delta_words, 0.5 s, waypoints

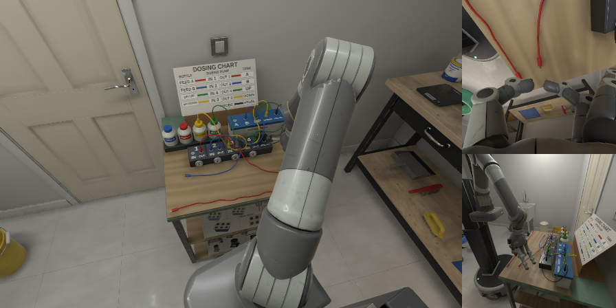R 265 794 617, 13 99 -4, 22 1 97, 15, tips 0 -21 158, 30 123 159, 0 18 160, -30 124 157. Base. Head -28 50. Camera 1665, 0 77 64, 100 0 0

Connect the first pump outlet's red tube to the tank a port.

R left 6 down 53 away 2 ccw 2 tipright 1 open 1t500499500i500503497m500501500r500500500 B500500500
